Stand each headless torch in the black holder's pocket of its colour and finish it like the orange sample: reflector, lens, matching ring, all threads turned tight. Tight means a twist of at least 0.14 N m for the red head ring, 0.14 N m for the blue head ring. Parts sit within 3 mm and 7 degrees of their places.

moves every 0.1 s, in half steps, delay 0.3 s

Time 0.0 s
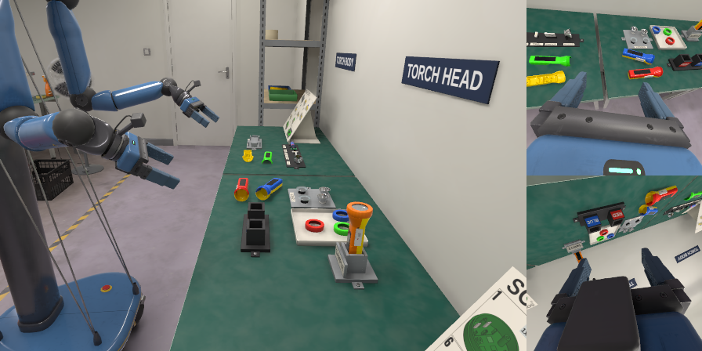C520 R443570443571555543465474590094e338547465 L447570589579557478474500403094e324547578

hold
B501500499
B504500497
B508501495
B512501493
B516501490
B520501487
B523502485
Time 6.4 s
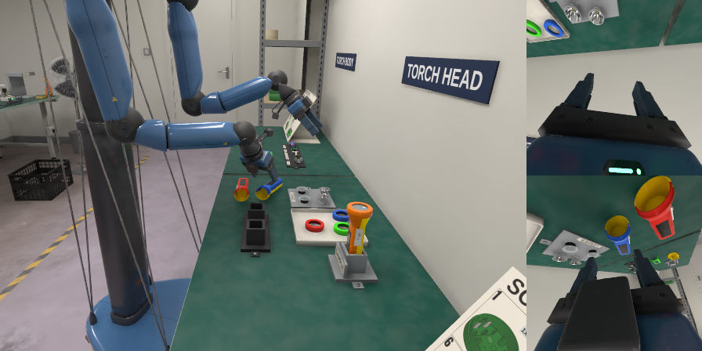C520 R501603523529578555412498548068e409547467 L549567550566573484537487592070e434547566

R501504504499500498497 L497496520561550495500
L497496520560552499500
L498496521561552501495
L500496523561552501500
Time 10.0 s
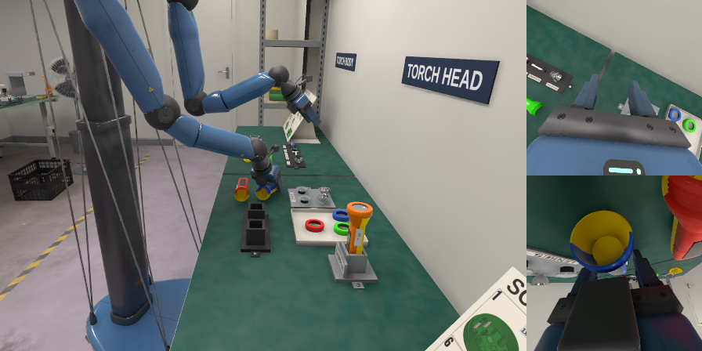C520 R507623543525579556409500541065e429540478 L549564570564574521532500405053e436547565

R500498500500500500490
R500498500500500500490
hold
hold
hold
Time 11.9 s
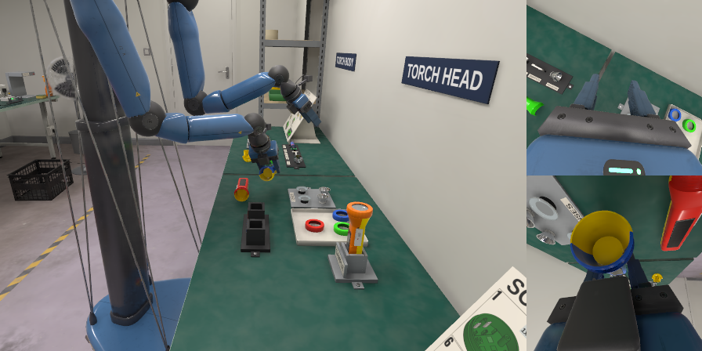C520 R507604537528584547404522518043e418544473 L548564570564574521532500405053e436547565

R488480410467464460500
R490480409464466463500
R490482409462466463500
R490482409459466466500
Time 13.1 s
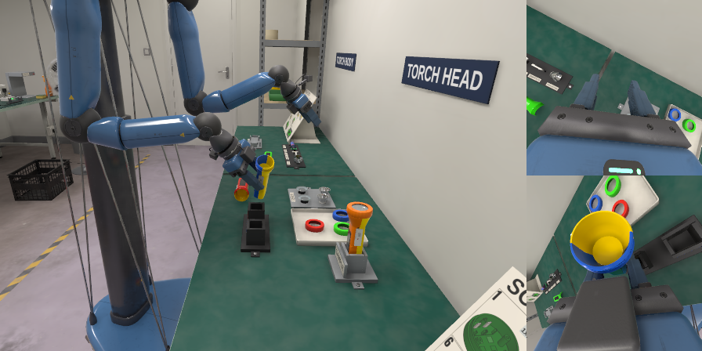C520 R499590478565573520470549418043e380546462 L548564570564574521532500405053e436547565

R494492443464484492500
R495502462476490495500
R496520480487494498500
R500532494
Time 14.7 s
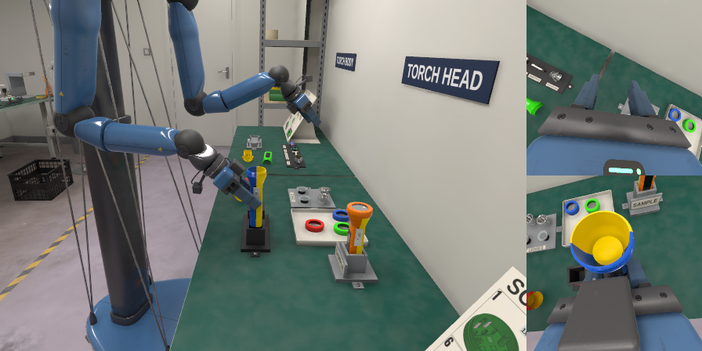C520 R495594452575566501501500400043e374544468 L549564570564574521532500405053e436547565

hold
hold
R500514500
R500530500
R500538500
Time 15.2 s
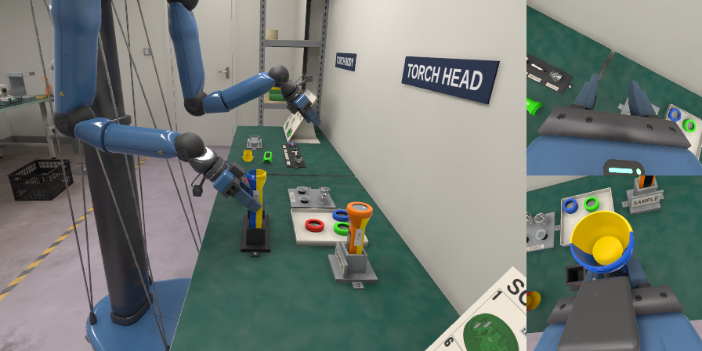C520 R495596452575566501501500400043e374544468 L549564570564574521532500405053e436547565

R500538500
R498530501
R498522501500500500523
hold
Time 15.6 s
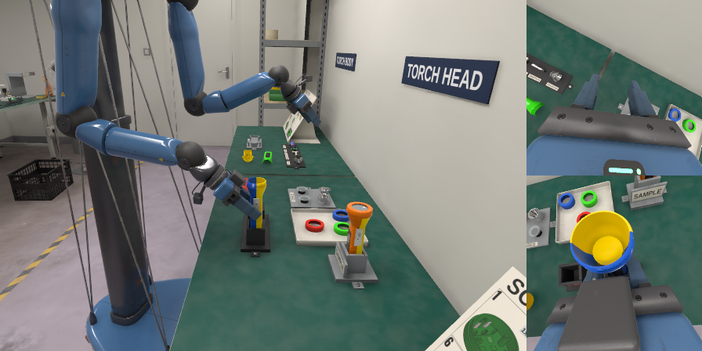C520 R496603452575566501501500400043e376545467 L548564570564574521532500405053e436547565

R500502500
hold
hold
hold
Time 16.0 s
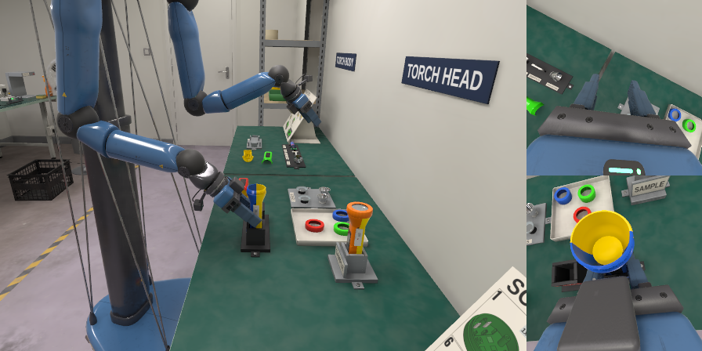C520 R495607452575566501501500400050e377545467 L548564570564574521532500405053e436547565

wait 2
R484484501
R463466501
R441450499
R432442501502502501500
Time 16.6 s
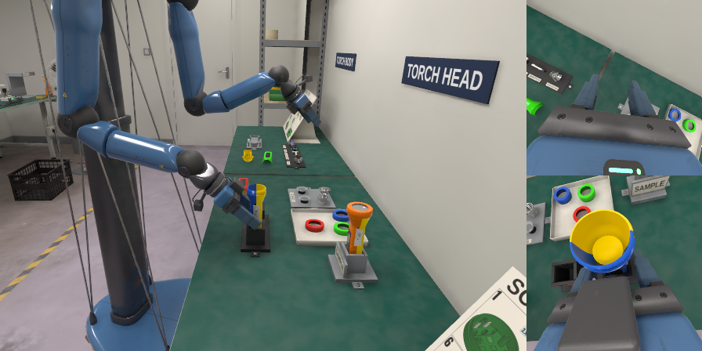C520 R496607452575566501501500400066e377545467 L548564570564574521532500405053e436547565

R446454516513504502500
R469476530524508505500
R489496547537514512500
R501508560546516516500
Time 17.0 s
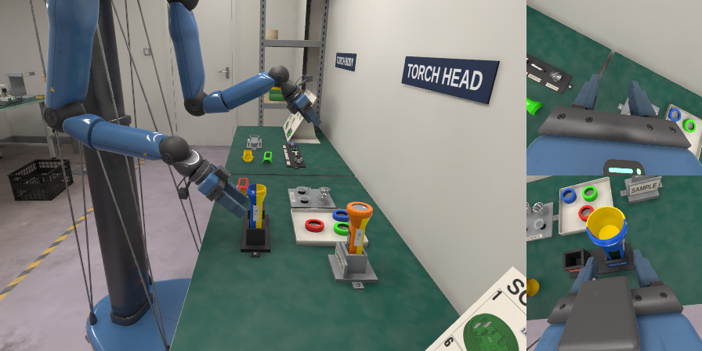C520 R484597452574567501501501400066e365541471 L549564570564574521532500405053e436547565

R506512569550520521500
R503512574553522524500
R500512577552522528500
R500512577551524533500
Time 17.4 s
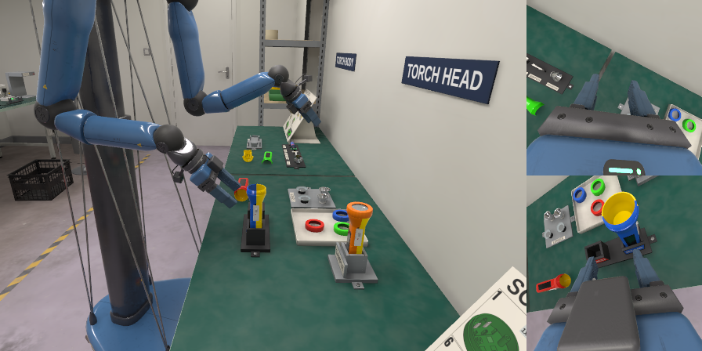C520 R480594462570571512490527404066e362540470 L548564570564574521532500405053e436547565

R500512577548524536500
R500512577545524539500 L500500500
R502512577542526542500
R502512577538526545500
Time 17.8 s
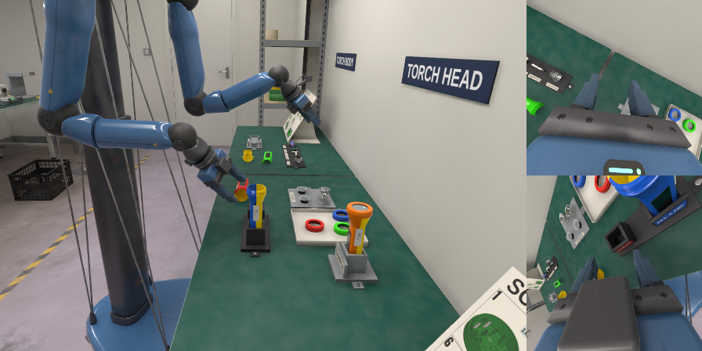C520 R481597476559575528469554422066e368543464 L548564570564574521532500405053e436547565

R500510577534526546500
R498510578533526549500
R498510578528526552500
R499510575522526554500
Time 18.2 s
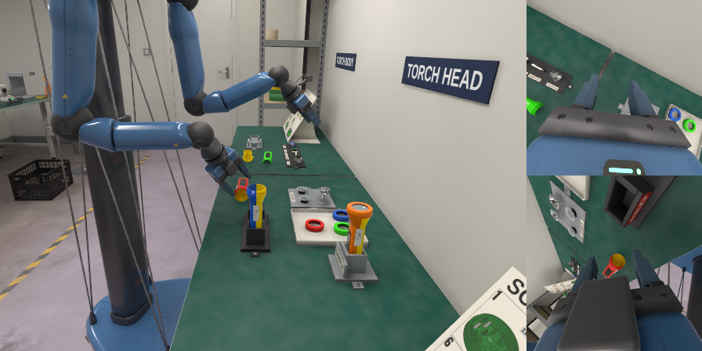C520 R481600496540579545434560455066e378545461 L548564570564574521532500405053e436547565

R501510573518526553500
R499510569515524550500
R498508557511520543500
R498510544506514534500
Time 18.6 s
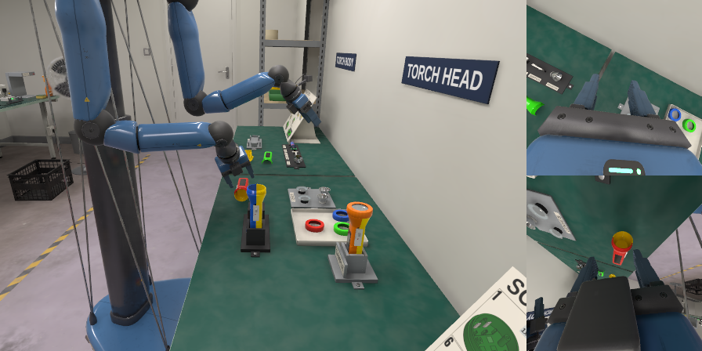C520 R481603513519580556408535482066e392547461 L548564570564574521532500405053e436547565

R499520538501508518500
R499528532500502506500
R499518517501500502500
hold
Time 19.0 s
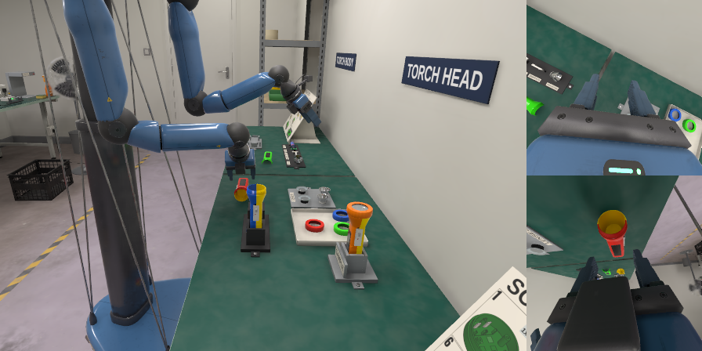C520 R481605526502579561400503498066e405547465 L549564570564574521532500405053e436547565

hold
R499500498
hold
R500510506
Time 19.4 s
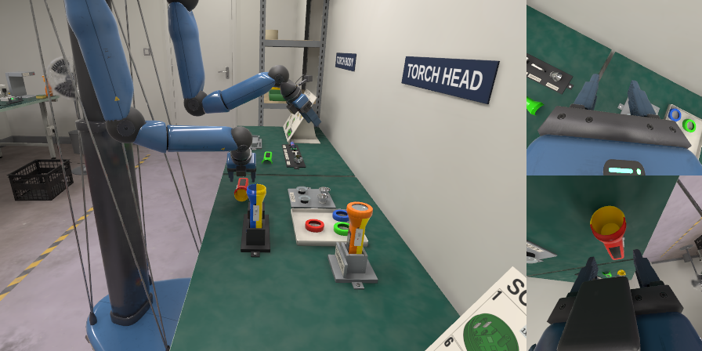C520 R480609531500579561400500500066e407547467 L548564570564574521532500405053e436547565

R499526519
R499538532
R499548538
R498546536
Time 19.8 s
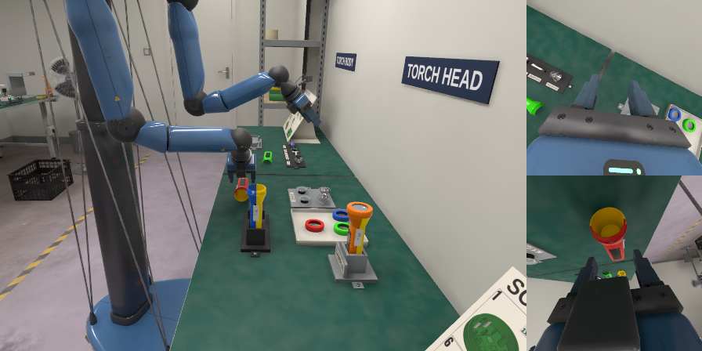C520 R480611532500579561400500500066e408547467 L548564570564574521532500405053e436547565

R498534528
R499520517
hold
hold
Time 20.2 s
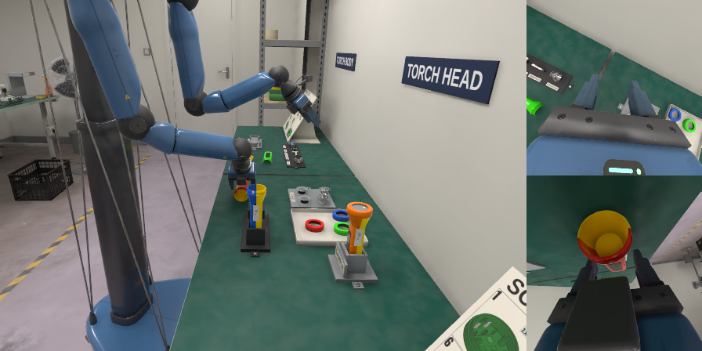C520 R480621539500579561400500499066e413546470 L548564570564574521532500405053e436547565

R499498498500500500460
R500500500500500500460
R500500500500500500460
hold
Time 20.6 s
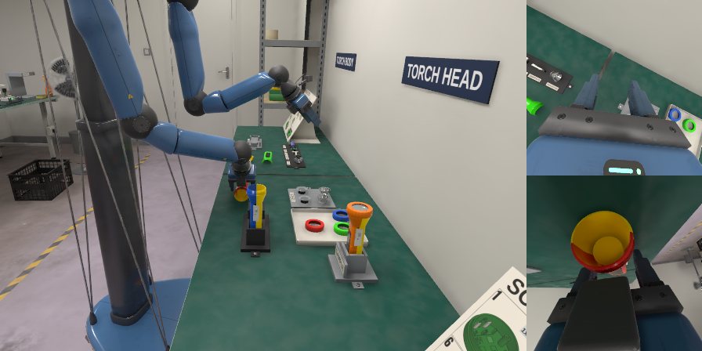C520 R480622541500579561400500499066e414545472 L548564570564574521532500405053e436547565

hold
R500500500500500500460
R500500500500500500460
R500500500500500500490
R500500500500500500490
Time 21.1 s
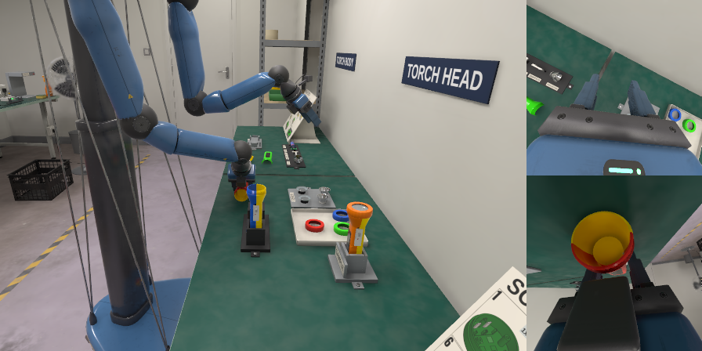C520 R480622541500579561400500499044e414545471 L548564570564574521532500405053e436547565

R500500500500500500490
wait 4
R501478498496496495500
R501454498493492490500
R501428496487486485500
R500416487484480480500
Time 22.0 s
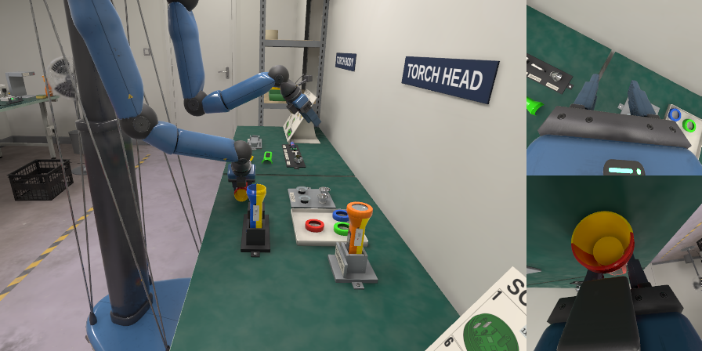C520 R480622541500579561400500499043e414545472 L548564570564574521532500405053e436547565

R507430475483478472500
R511456459484476465500
R515470445482474459500
R518478434480472454500
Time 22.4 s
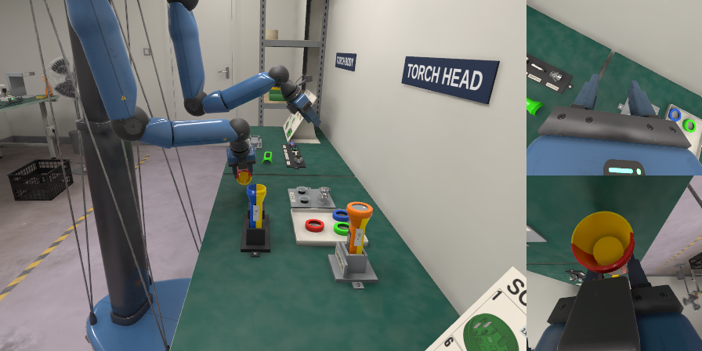C520 R481608539503584554401511489043e409546469 L548564570564574521532500405053e436547565

R519480430476470453500
R518480432472468454500
R518478432471468457500
R518478432467470460500
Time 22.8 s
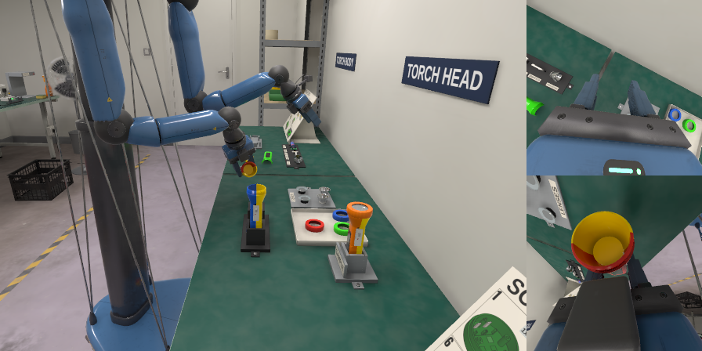C520 R484600527521588544414537466043e401547465 L549564570564574521532500405053e436547565

R518478432463470461500
R518478432463470461500
R518478432460470464500
R516478433457470467500
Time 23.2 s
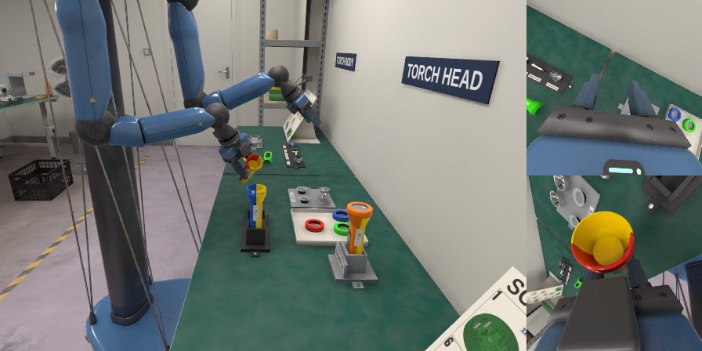C520 R488595510543585529445550434043e391547460 L548564570564574521532500405053e436547565

R516476433455472467500
R516476435456474469500
R514478440457476475500
R511482447461478480500
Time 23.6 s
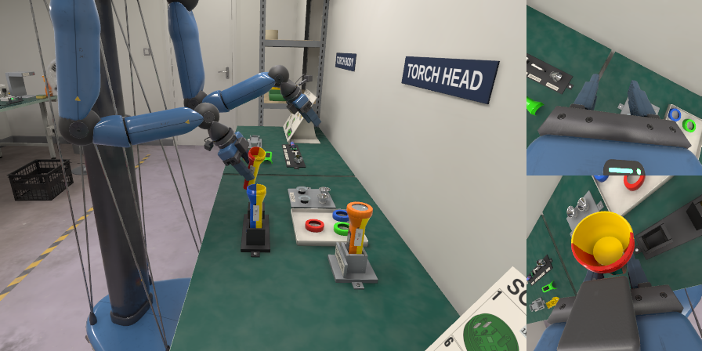C520 R492590495560578515476536410043e383546457 L548564570564574521532500405053e436547565

R509490460468484484500
R506498471478490488500
R502518485488494495500
R500532494496498499500
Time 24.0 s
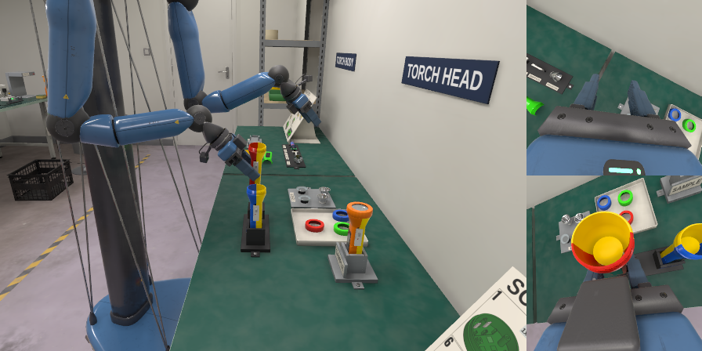C520 R494586483571570505496511401043e376545456 L548564570564574521532500405053e436547565

R502522499
hold
R498500501500500500500
hold
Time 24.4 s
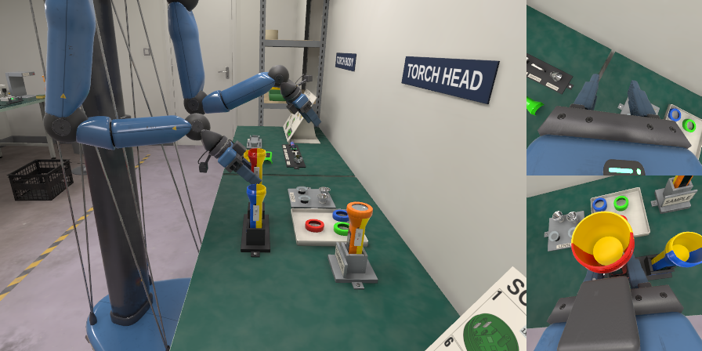C520 R495590479574567501501500400043e375544456 L548564570564574521532500405053e436547565

hold
R500506500
R500514500
R500514500499500498500
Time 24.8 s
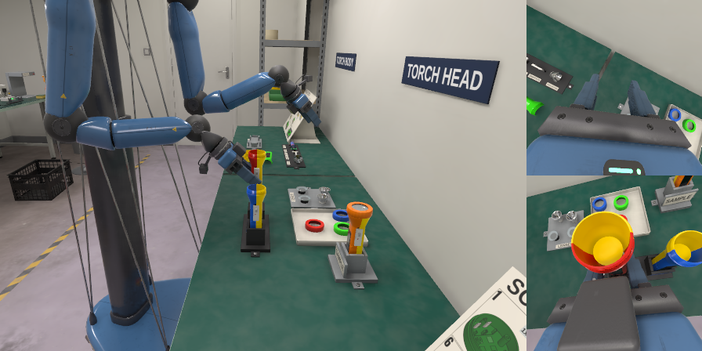C520 R495590479574567501501500400043e375544456 L548564570564574521532500405053e436547565

R500514500
R498516501
R500512500
R500508500
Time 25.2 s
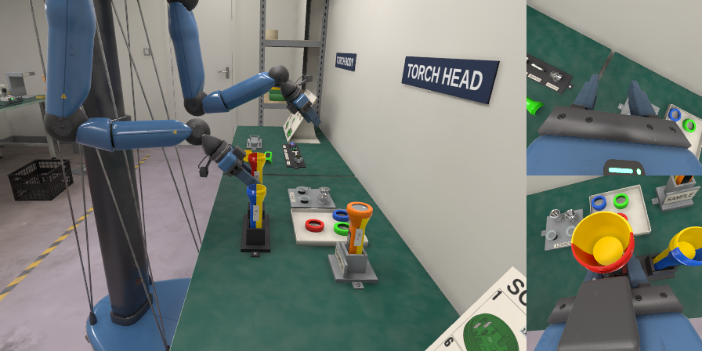C520 R495593479575566501501500400043e375545456 L548564570564574521532500405053e436547565

hold
hold
R498498501
R498500501
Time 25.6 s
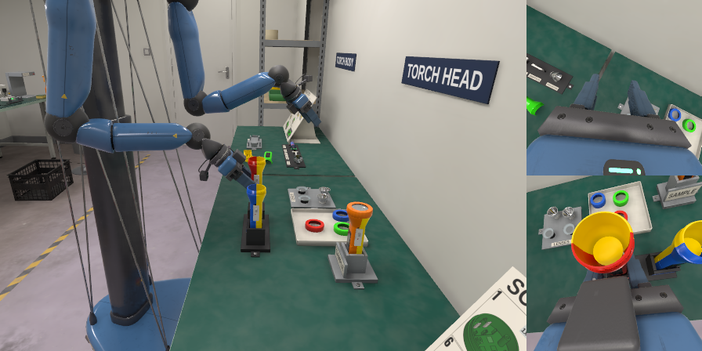C520 R495596479575566501501500400043e375545456 L548564570564574521532500405053e436547565

R500514500
R500528500
R500536500
R500538500
R500532500
R498522501500500500523
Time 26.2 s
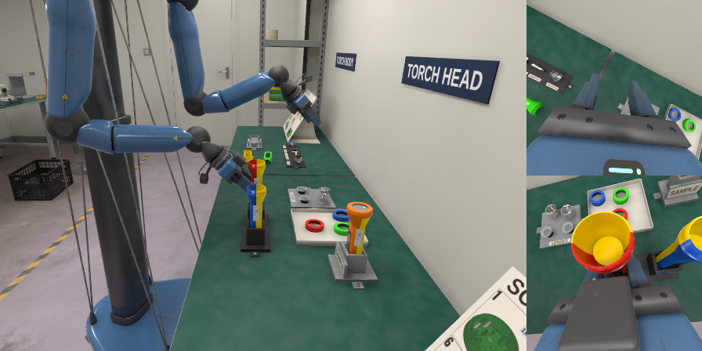C520 R495599479575566501501500400043e376545457 L548564570564574521532500405053e436547565

R498510501
hold
hold
hold
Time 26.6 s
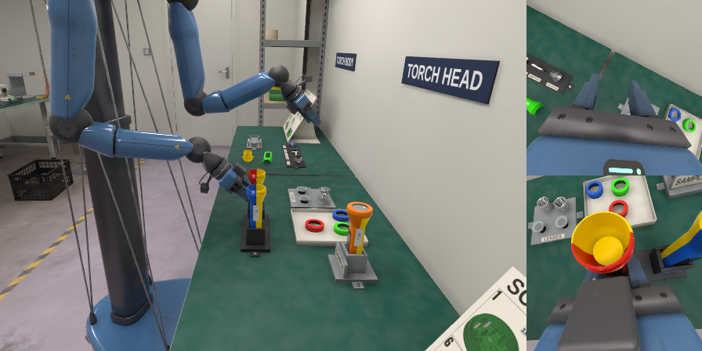C520 R495606479575566501501500400043e377545457 L548564570564574521532500405053e436547565

hold
hold
hold
hold
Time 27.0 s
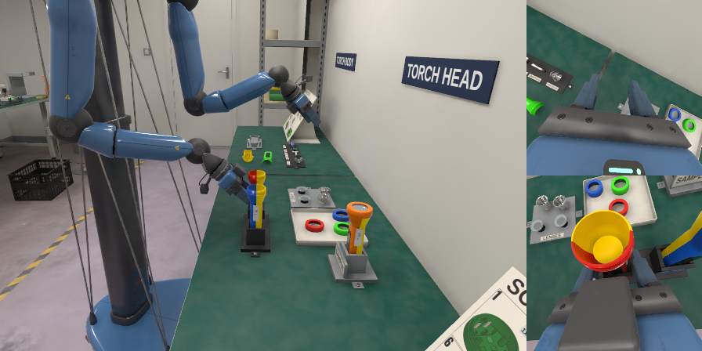C520 R495606479575566501501500400066e377545457 L548564570564574521532500405053e436547565

hold
R485486498
R466470498
R446452499
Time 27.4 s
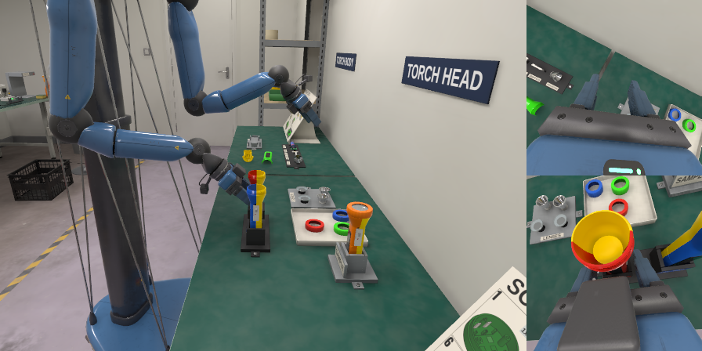C520 R495606479575566501501500400066e377545457 L548564570564574521532500405053e436547565

R434440496500502500500
R443442475499508502500
R461450451499514504500
R480458427499518504500
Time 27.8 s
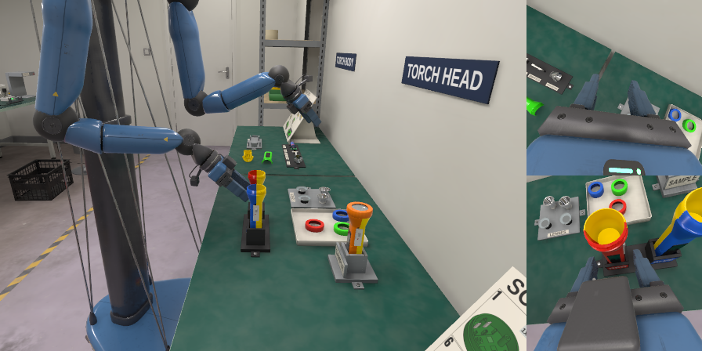C520 R486598479575566501501500400066e370543454 L549564570564574521532500405053e436547565

R492462409500522506500
R495464399500524506500
R499464398499524504500
R505466398501522504500
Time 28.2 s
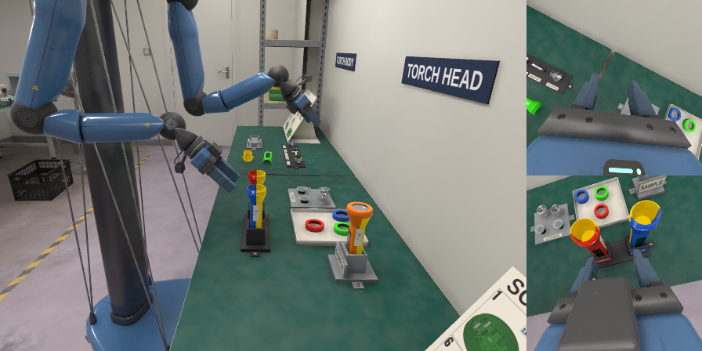C520 R478588466572569492490499401066e359539453 L548564570564574521532500405053e436547565

R516470397501520502500
R526478396501518502500
R535484398501518502500
R544490402501520504500
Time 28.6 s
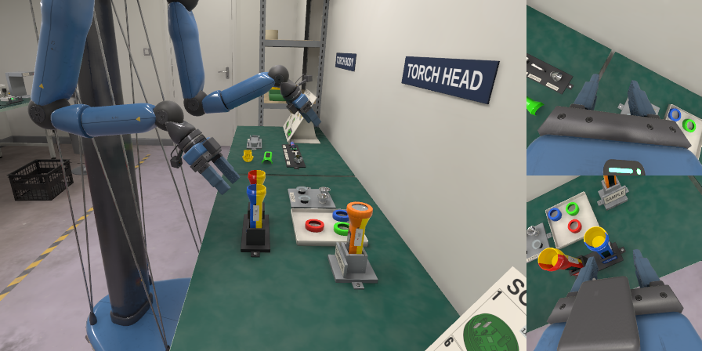C520 R479580444567571481473500404066e359539468 L548564570564574521532500405053e436547565

R550496408501518504500
R553498411501516502500
R552500416501516502500
R543498433501514502500
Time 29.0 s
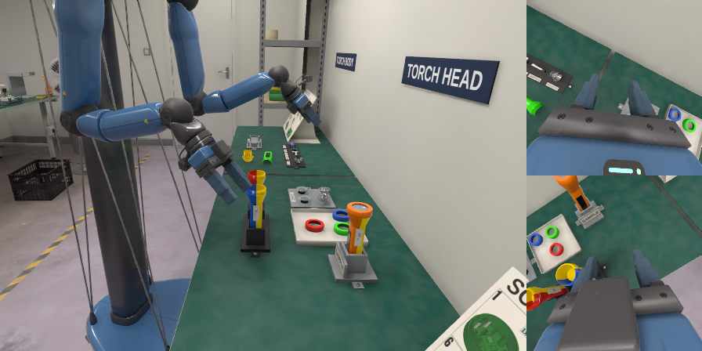C520 R487577422563573473460500408066e376544472 L548564570564574521532500405053e436547565

R528498454501510502500
R514498477
hold
hold
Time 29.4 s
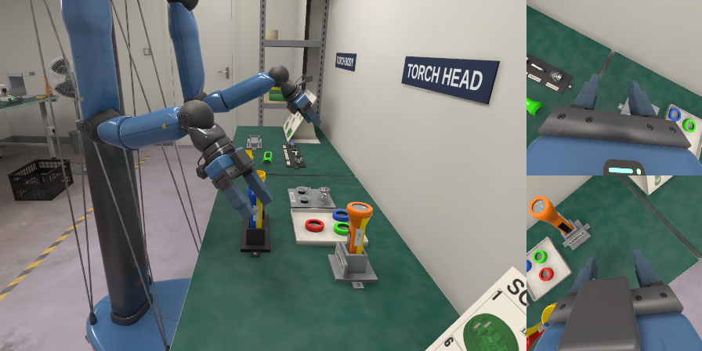C520 R497577405559574467451500413066e394547465 L549564570564574521532500405053e436547565

R498500501
hold
R500492500e500492500 L500492500e500492500
R500482500e500482500 L500482500e500482500
